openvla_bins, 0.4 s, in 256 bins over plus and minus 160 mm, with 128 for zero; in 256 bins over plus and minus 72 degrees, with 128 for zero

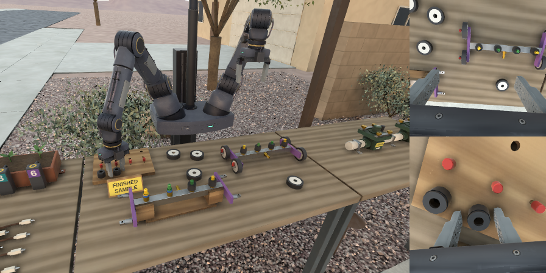R -371 144 975, -7 88 47, 62 -33 71, 46. L 192 -239 965, -6 88 47, 93 -11 34, 110. Base. Camera 641, 6 -88 -47

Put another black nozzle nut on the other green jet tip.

128 128 128 128 128 128 0 128 128 128 128 128 128 255 128 128 128
